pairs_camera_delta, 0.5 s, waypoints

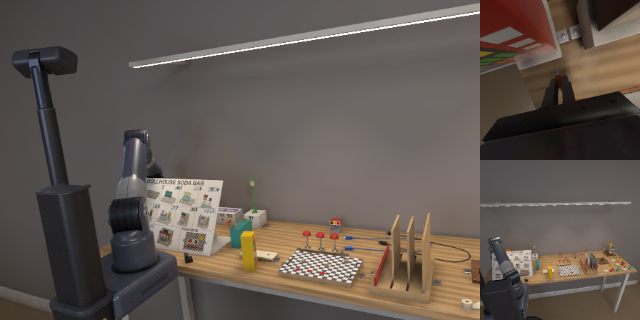R -367 265 1927, 20 92 34, 87 -1 -50, 11. Base. Camera 618, -10 -98 -18

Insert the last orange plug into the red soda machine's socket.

position x=-7 y=+13 z=+27 rotation rx=+0.1 ry=-0.1 rz=+0.0 grip=-11 | base forward=+0 left=+0 turn_left=+0.0
